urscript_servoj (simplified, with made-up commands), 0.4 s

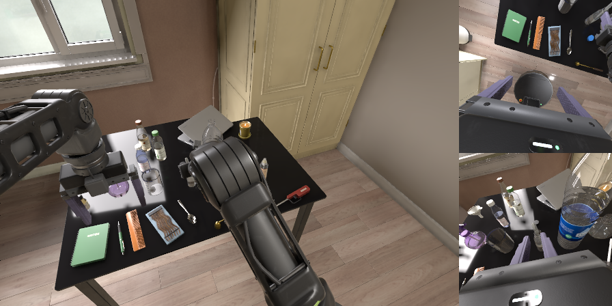R joints -35 52 -43 99 -22 -13 33, 735 -166 170, 78 1 -63, 2 -100 1, 27. L joints -60 19 -39 93 -7 80 23, 456 75 375, 0 0 -100, 0 -100 0, 110. Torso joints 567. Camera 49 -34 834, 69 -31 -66, -41 -91 0
right: servoj([-0.6064, 0.9132, -0.7489, 1.7306, -0.3812, -0.2304, 0.5704])
right: rq_move(192)
left: servoj([-1.0400, 0.3312, -0.6788, 1.6244, -0.1215, 1.3879, 0.4056])
left: rq_move(0)
set_torso([0.567])

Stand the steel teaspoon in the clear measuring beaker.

right: servoj([-0.2713, 0.8803, -0.2487, 1.4867, -0.5388, 0.3648, 0.4143])
